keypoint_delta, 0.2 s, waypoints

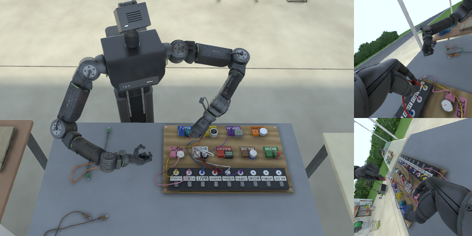R -106 1235 755, 52 7 85, 69 56 -46, 13, tips 14 21 90, 15 57 92, 6 36 62, -8 34 55, -18 33 50. L 99 1197 813, -32 95 -2, 55 20 81, 2, tips 12 -29 104, 14 -49 105, 6 -38 53, -8 -35 47, -18 -35 43. Base. Camera 1436, 2 79 61, 100 -3 0

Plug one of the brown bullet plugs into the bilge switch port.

R480505491500499501500499501t500500500i500500500m500500500r500501499l500500500 L562527516549508490548513501t501487496i502512496m500500500r500501500l501501501 B500500500
